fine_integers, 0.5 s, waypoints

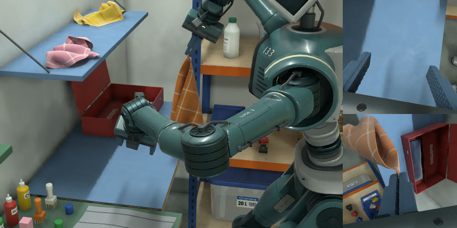R 353 -115 359, 42 -18 -89, 91 1 42, 2. L 465 130 150, 18 -59 -79, -98 0 -22, 81. Base. Camera 150 1269 799, 17 -89 -42, -98 -19 0
35341,-11452,35855,19327,18784,2516,178,46456,12978,15020,18634,-19938,8438,8099,0,0,0

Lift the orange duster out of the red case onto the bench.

35338,-11453,35853,19335,18792,2506,21,46457,12985,15018,18637,-19936,8435,8099,2,1,-1
